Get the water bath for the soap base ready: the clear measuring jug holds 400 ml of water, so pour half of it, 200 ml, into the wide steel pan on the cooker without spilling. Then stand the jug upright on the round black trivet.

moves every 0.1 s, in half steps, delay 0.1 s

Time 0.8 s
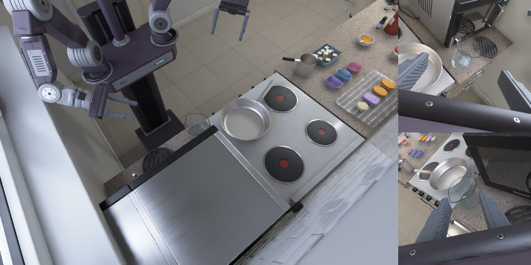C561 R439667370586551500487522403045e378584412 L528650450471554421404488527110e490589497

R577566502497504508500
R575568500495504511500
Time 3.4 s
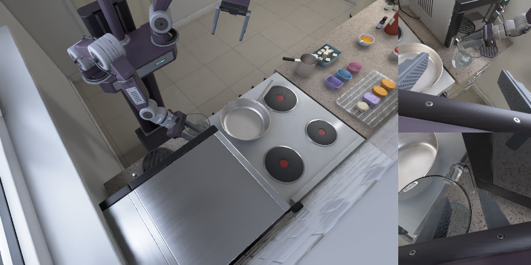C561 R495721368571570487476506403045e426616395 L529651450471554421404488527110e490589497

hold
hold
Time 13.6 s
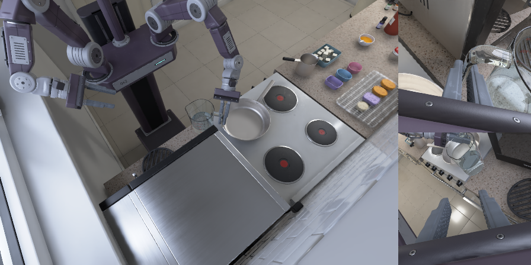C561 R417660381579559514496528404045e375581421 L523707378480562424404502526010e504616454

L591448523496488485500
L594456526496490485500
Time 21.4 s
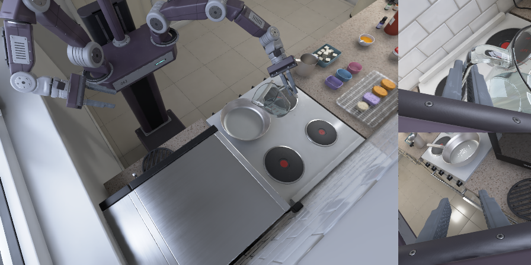C561 R417660381579559514496528404045e375581421 L600689399536548420422562502010e520630472

hold
hold
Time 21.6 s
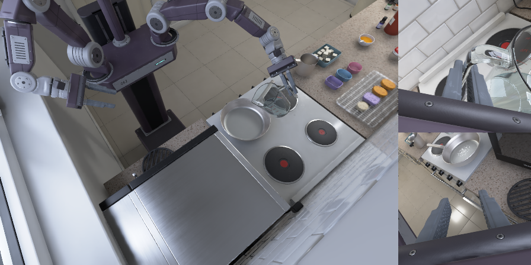C561 R417660381579559514496528404045e375581421 L600689399536548420422562502010e520630472

hold
hold
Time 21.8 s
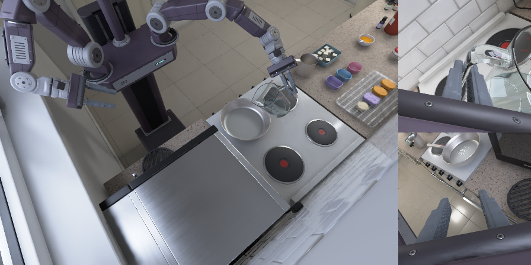C561 R417660381579559514496528404045e375581421 L600689399536548420422562502010e520630472

hold
hold
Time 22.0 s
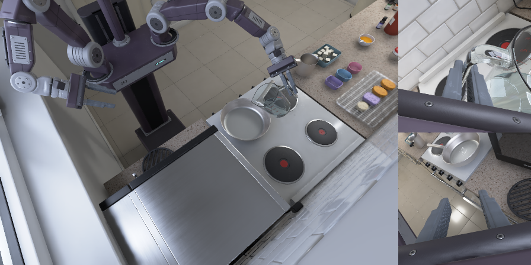C561 R417660381579559514496528404045e375581421 L600689399536548420422562502010e520630472

hold
hold
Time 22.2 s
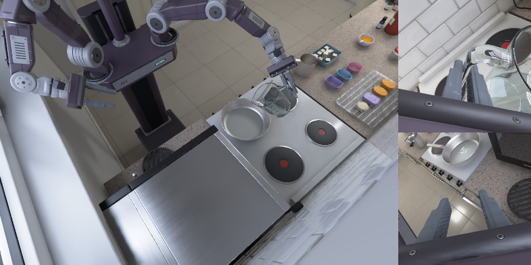C561 R417660381579559514496528404045e375581421 L600689399536548420422562502010e520630472

hold
hold
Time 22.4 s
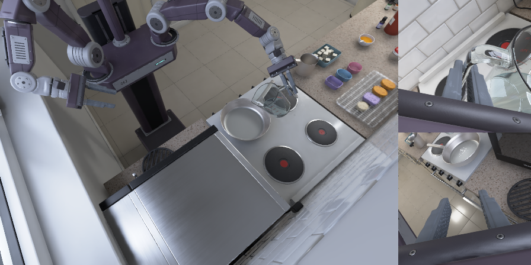C561 R417660381579559514496528404045e375581421 L600689399536548420422562502010e520630472

hold
hold
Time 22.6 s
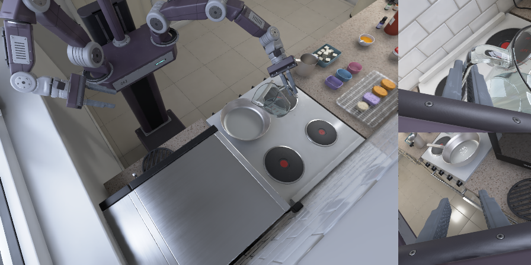C561 R417660381579559514496528404045e375581421 L600689399536548420422562502010e520630472

hold
hold
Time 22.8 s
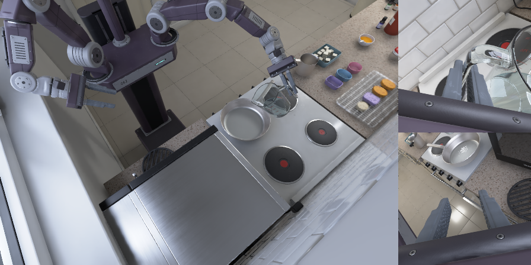C561 R417660381579559514496528404045e375581421 L600689399536548420422562502010e520630472

L482492498499500504500
L467490492499502509500
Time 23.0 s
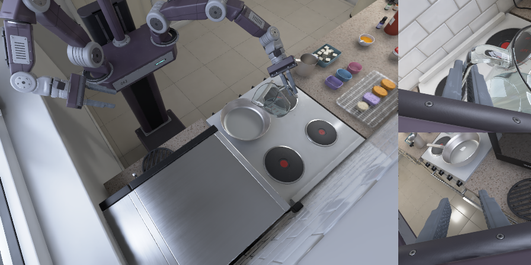C561 R417660381579559514496528404045e375581421 L600689399536548420422562502010e520629471

L446486483500502514500
L429486476502502518500
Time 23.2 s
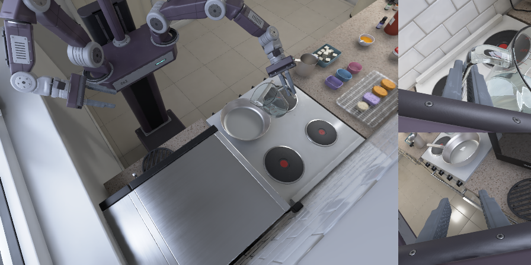C561 R417660381579559514496528404045e375581421 L597689398535549420420560502010e519627471

L410490472501504520500
L397496470501504523500
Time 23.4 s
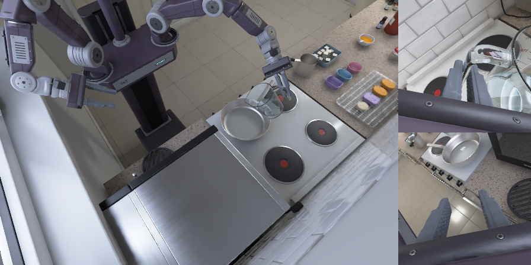C561 R417660381579559514496528404045e375581421 L590687395531551420416555503010e516622470

L391502471501504523500
L389508475501506523500
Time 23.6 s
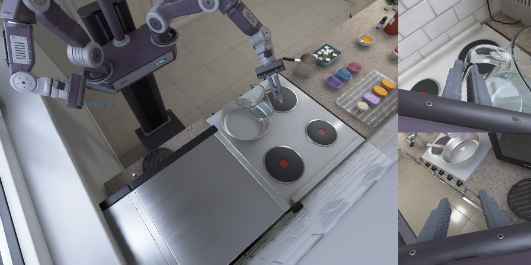C561 R417660381579559514496528404045e375581421 L580687392526553420412548504010e512616468

L388514476501506523500
L388518479503504521500
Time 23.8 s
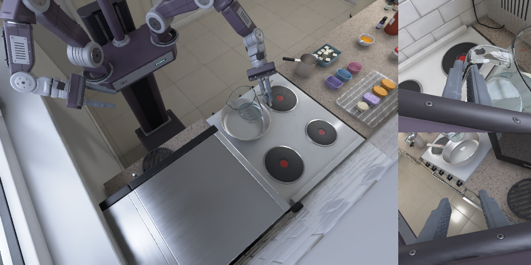C561 R417660381579559514496528404045e375581421 L565689388519556420408540506010e507610465

L390522480501504520500
L389524482502506518500
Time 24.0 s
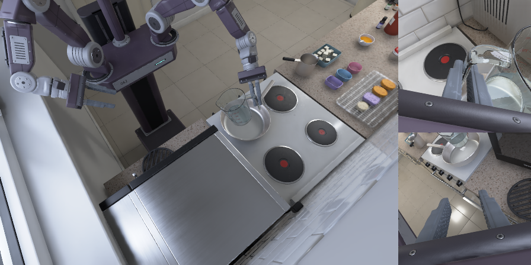C561 R417660381579559514496528404045e375581421 L554691386515558420406533507010e503607463

L392526481502506518500
L393528480500506517500
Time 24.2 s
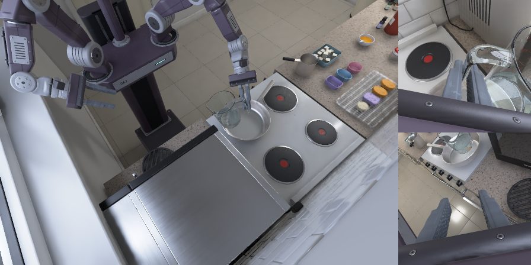C561 R417660381579559514496528404045e375581421 L542694384510559420404527508010e500605461

L392530477501504516500
L393528475501504516500
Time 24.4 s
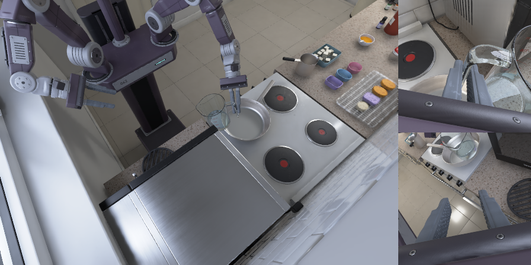C561 R417660381579559514496528404045e375581421 L534697382507559420403523509010e499605460

L394526474501504516500
L397526470501504516500
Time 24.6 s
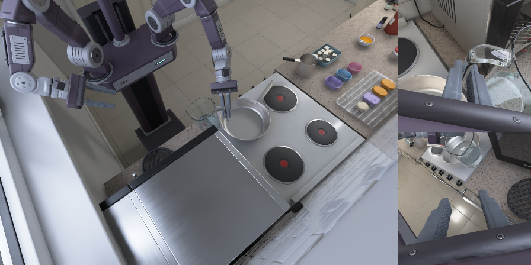C561 R417660381579559514496528404045e375581421 L520701378502560420402517511010e494605454

L399526467503504514500
L400526463503504514500
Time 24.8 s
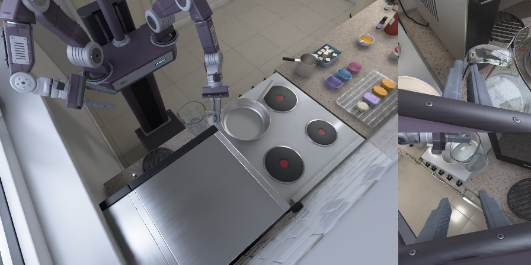C561 R417660381579559514496528404045e375581421 L512703375499560420402514511010e493606452

L404526456501502513500
L406524453500502510500
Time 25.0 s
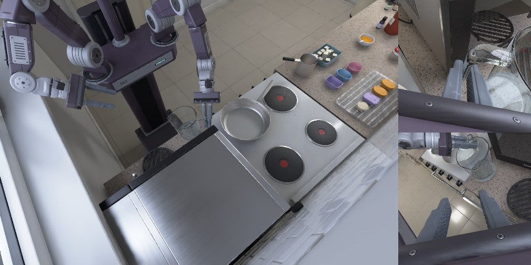C561 R417660381579559514496528404045e375581421 L502706371496561421401510512010e488607447

L410524448500502510500
L413524443502502511500
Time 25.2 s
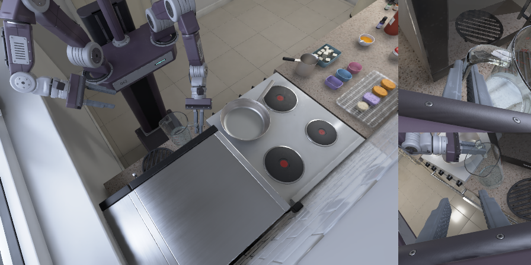C561 R417660381579559514496528404045e375581421 L492710365494561421401507513010e483609441

L417524441500500510500
L423526440500500510500
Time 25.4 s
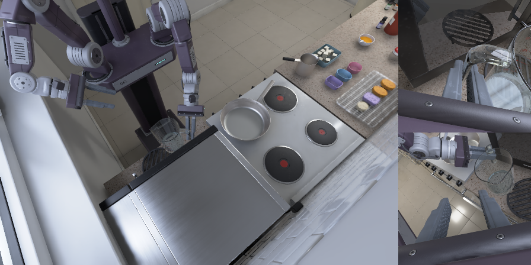C561 R417660381579559514496528404045e375581421 L480714357491562422401503513010e475614434

L435530443499500509500
L449530451500500507500
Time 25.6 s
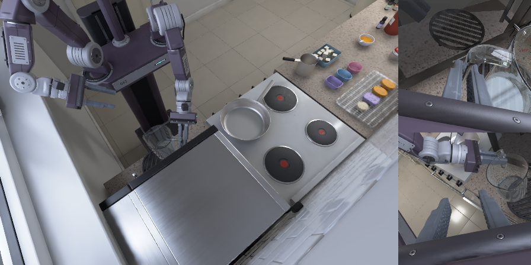C561 R416660381579559514496528404045e375581421 L472717350490562422401500513010e471619430

L465528466
L479524481
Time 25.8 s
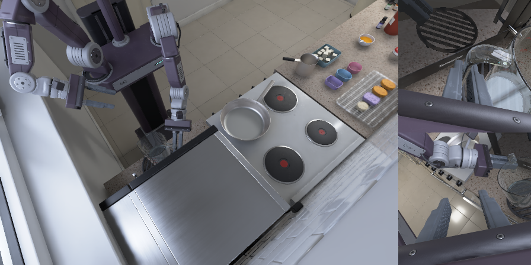C561 R416660381579559514496528404045e375581421 L467721345489562422401498512010e468624427

L493518493
L498512499
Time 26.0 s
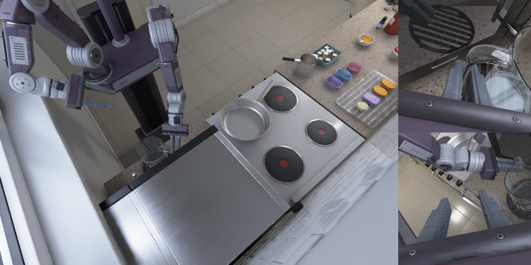C561 R416660381579559514496528404045e375581421 L465724343489562422401498512010e467626426

L499506502
hold
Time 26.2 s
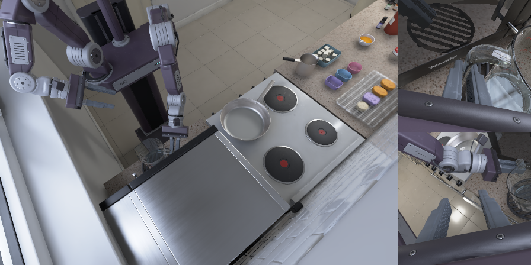C561 R416660381579559514496528404045e375581421 L465725342489562422401498512010e467627426

hold
L501498503501500503525
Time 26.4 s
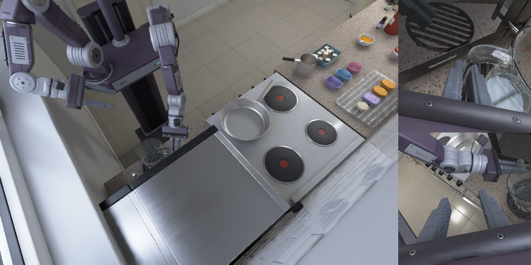C561 R416660381579559514496528404045e375581421 L465725342489562422401498513010e467627426

hold
hold
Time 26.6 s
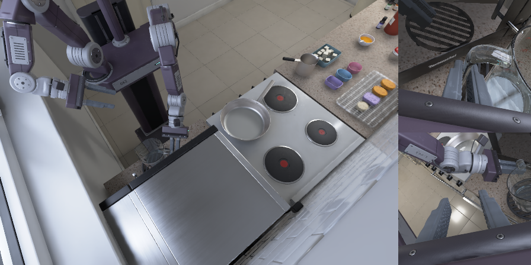C561 R416660381579559514496528404045e375581421 L465726342488562422401497513010e468628426

hold
L501498506
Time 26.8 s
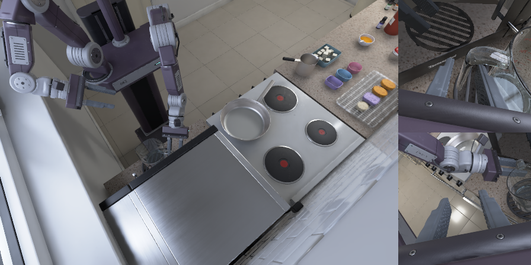C561 R416660381579559514496528404045e375581421 L465725342488562422401497513035e468627426

L501492513
L504482522
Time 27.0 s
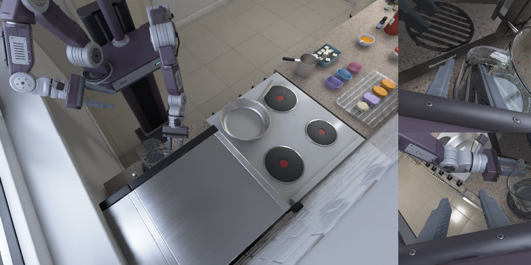C561 R416660381579559514496528404045e375581421 L465725343488562422401496513035e468627426

L506468538
L508454552
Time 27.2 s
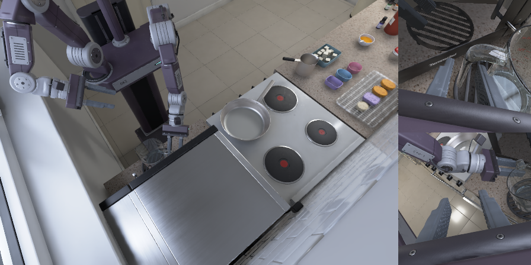C561 R416660381579559514496528404045e375581421 L465724344488562422401496512035e468625427

L511440566
L511430573
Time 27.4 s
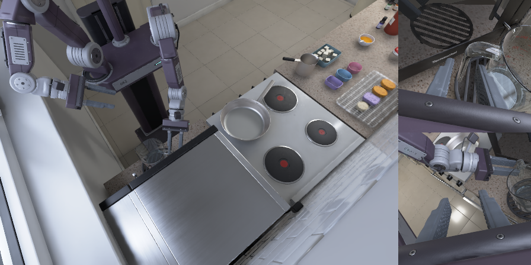C561 R416660381579559514496528404045e375581421 L466719350488562422401497512035e469620429

L510432567
L509442554500500500500
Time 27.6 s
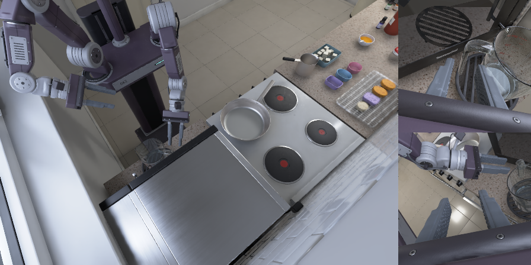C561 R416660381580559514496528404045e375581421 L467712357488561422401497512035e470611434

L507458536
L504472522
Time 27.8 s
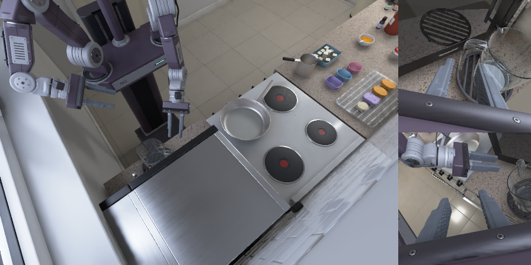C561 R416660381580559514496528404045e375581421 L468704364489561422401497512035e470603441

L500486510
L499496504
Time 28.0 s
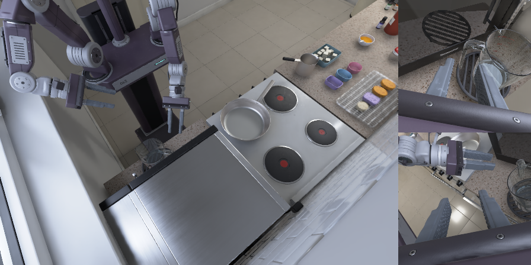C561 R416660381580559514496528404045e375581421 L469702366488561422401497512035e470602442

hold
hold
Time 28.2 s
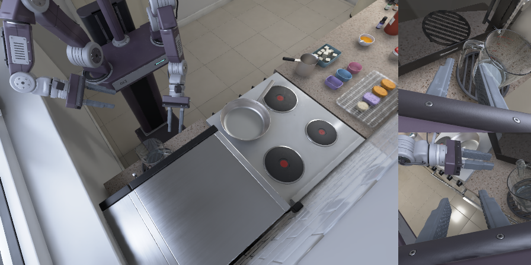C561 R416660381579559514496528404045e375581421 L469702366488562422401497512035e470601443

hold
L502498504
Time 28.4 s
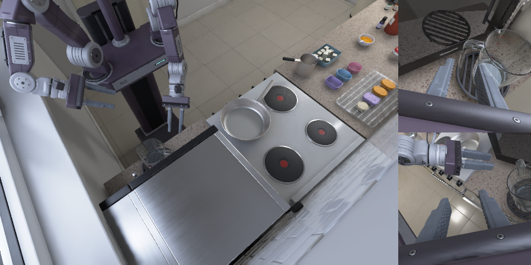C561 R416660381579559514496528404045e375581421 L469702366488562422401497512035e470601443

L505498503
L505498503
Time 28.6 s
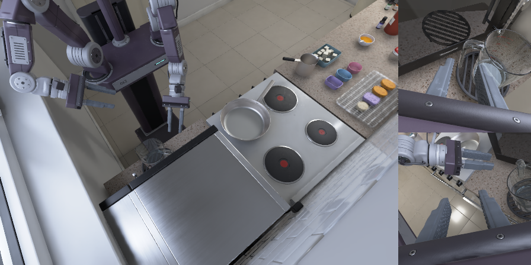C561 R416660381579559514496528404045e375581421 L469702366488562422401497512035e470601443

hold
hold
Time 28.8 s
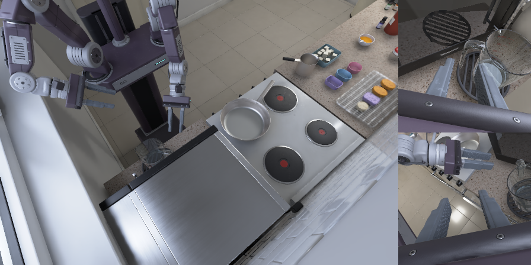C561 R416660381579559514496528404045e375581421 L469702366488562422401497512035e470601443

hold
hold
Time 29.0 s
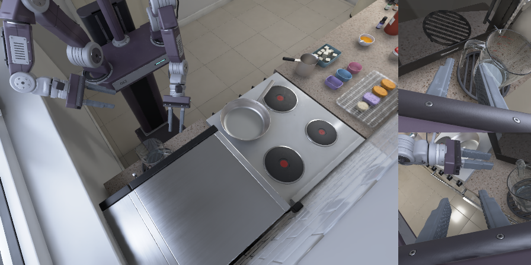C561 R416660381579559514496528404045e375581421 L469702366488562422401497512035e470601443

hold
hold
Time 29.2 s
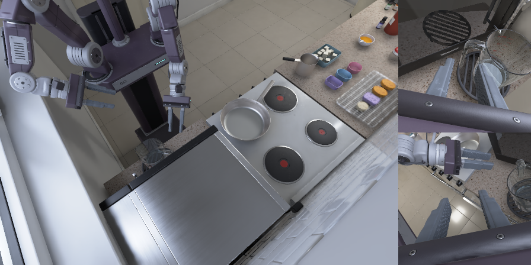C561 R416660381579559514496528404045e375581421 L469702366488562422401497512035e470601443

hold
hold
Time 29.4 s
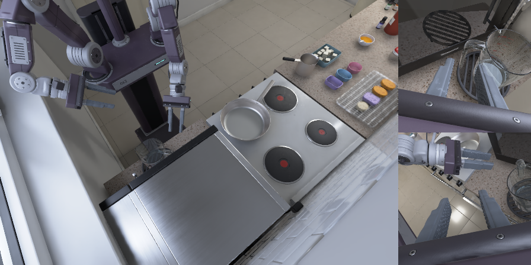C561 R416660381579559514496528404045e375581421 L469702366488562422401497512035e470601443

hold
hold
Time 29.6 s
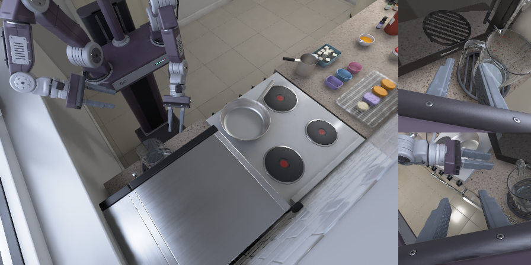C561 R416660381579559514496528404045e375581421 L469702366488562422401497512035e470601443

hold
hold
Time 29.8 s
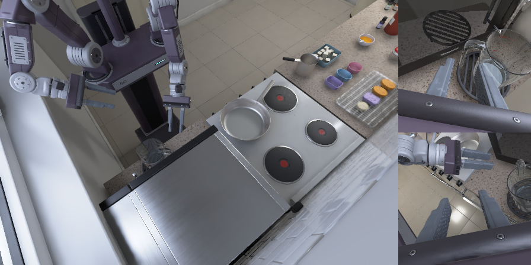C561 R416660381579559514496528404045e375581421 L469702366488562422401497512035e470601443

hold
hold
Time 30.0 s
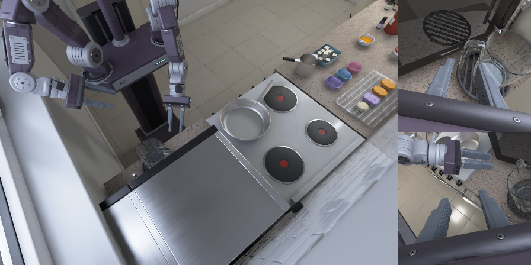C561 R416660381579559514496528404045e375581421 L469702366488562422401497512035e470601443

hold
hold
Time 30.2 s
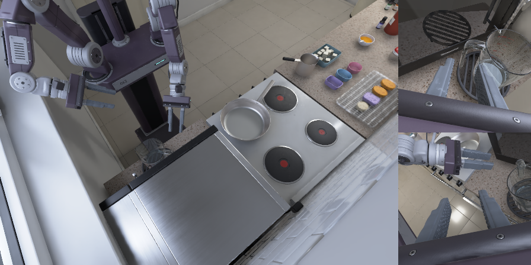C561 R416660381579559514496528404045e375581421 L469702366488562422401497512035e470601443

done
